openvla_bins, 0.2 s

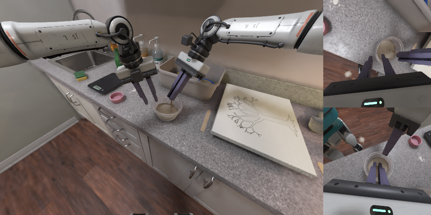R 43 -49 462, -46 76 46, -43 -64 64, 8. L -47 -34 470, 26 66 70, 96 -27 -10, 34. Base. Head 0 45. Camera 414, 0 -71 -71

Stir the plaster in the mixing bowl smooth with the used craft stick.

138 127 130 120 138 171 0 128 128 128 128 128 128 68 128 128 128 128 128
